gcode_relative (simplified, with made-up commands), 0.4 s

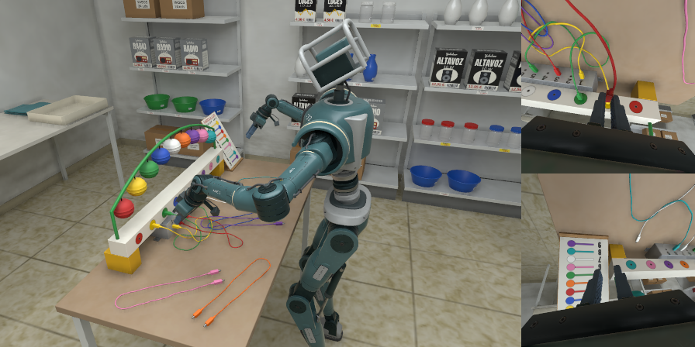R 500 -343 203, 52 21 -82, -38 93 0, 22. L 503 379 155, 57 -9 -82, 14 99 -1, 11. Base. Camera -105 1307 890, 28 -84 -46, -95 -31 -1

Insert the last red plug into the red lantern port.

T2 G91 G1 X38.4 Y67.9 Z-15.7 A0.1 B-0.1 C7.3 S0.0
